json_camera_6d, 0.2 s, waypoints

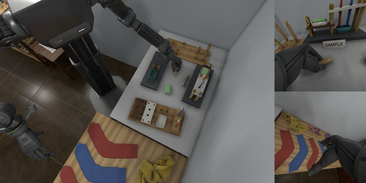R -379 215 640, 8 39 92, 54 76 -37, 81, tips 13 -10 103, 18 89 104, 3 90 105, -11 90 102, -24 88 86. L 278 -151 1097, 4 80 60, -99 -2 10, 5, tips 14 -26 105, 13 -50 106, 6 -37 57, -8 -34 51, -18 -34 46. Base. Camera 978, -8 -39 -92
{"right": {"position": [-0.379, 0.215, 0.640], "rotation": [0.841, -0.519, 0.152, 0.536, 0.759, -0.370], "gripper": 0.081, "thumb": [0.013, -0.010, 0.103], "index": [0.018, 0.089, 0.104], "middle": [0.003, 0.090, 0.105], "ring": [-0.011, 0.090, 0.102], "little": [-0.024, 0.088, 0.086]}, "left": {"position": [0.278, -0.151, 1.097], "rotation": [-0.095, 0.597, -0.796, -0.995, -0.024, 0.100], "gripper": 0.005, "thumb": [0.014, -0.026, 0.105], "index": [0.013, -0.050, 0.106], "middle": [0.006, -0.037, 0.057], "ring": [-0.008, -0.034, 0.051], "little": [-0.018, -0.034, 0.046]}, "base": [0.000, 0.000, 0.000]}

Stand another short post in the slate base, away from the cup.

{"right": {"position": [-0.378, 0.214, 0.640], "rotation": [0.841, -0.519, 0.152, 0.535, 0.759, -0.371], "gripper": 0.081, "thumb": [0.013, -0.010, 0.103], "index": [0.018, 0.089, 0.104], "middle": [0.003, 0.090, 0.105], "ring": [-0.011, 0.090, 0.102], "little": [-0.024, 0.088, 0.086]}, "left": {"position": [0.276, -0.161, 1.072], "rotation": [-0.081, 0.598, -0.797, -0.996, -0.017, 0.089], "gripper": 0.000, "thumb": [0.014, -0.032, 0.103], "index": [0.014, -0.045, 0.104], "middle": [0.005, -0.036, 0.057], "ring": [-0.008, -0.035, 0.050], "little": [-0.017, -0.034, 0.046]}, "base": [0.000, 0.000, -0.001]}
